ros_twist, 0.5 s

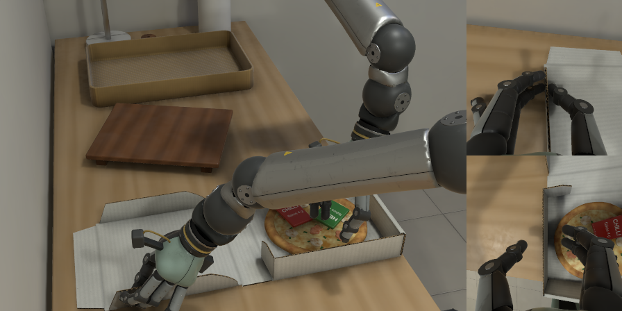R 461 90 103, 36 19 -91, 8 -98 -17, 57, tips 0 -38 145, 23 37 147, 0 36 147, -23 102 129. L 809 109 33, 63 -14 -76, -9 -99 11, 1, tips 0 13 145, 23 -8 147, 0 -6 147, -23 -103 129. Base. Camera 817 842 791, -19 -81 -56, -97 23 -1

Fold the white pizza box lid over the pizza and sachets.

right_twist: {linear: {x: -0.012, y: 0.017, z: -0.005}, angular: {x: 0.00, y: 0.00, z: 0.00}}
right_gripper: {position: 0.057}
right_thumb: {thumb_x: 0.000, thumb_y: 0.000, thumb_z: 0.000}
right_index: {index_x: 0.000, index_y: 0.000, index_z: 0.000}
right_middle: {middle_x: 0.000, middle_y: 0.000, middle_z: 0.000}
right_ring: {ring_x: 0.000, ring_y: 0.000, ring_z: 0.000}
left_twist: {linear: {x: 0.000, y: 0.000, z: 0.000}, angular: {x: 0.00, y: 0.00, z: 0.00}}
left_gripper: {position: 0.000}
left_thumb: {thumb_x: 0.000, thumb_y: -0.013, thumb_z: -0.009}
left_index: {index_x: 0.000, index_y: 0.009, index_z: -0.007}
left_middle: {middle_x: 0.000, middle_y: 0.012, middle_z: -0.006}
left_ring: {ring_x: 0.000, ring_y: 0.012, ring_z: 0.010}
cmd_vel: {linear: {x: 0.000, y: 0.000}, angular: {z: 0.000}}
